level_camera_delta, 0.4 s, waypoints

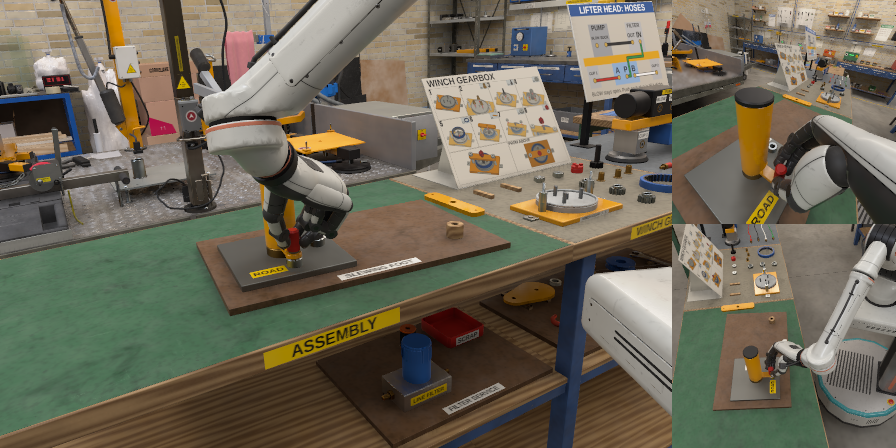R -88 309 804, -25 90 36, 77 -4 64, 12, tips 22 52 175, 34 86 177, 9 84 177, -14 61 80, -31 60 72. Camera 386, -2 34 94, 100 5 0

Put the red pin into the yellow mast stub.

R500502500500501500498t499499500i500500500r499500499l501499500
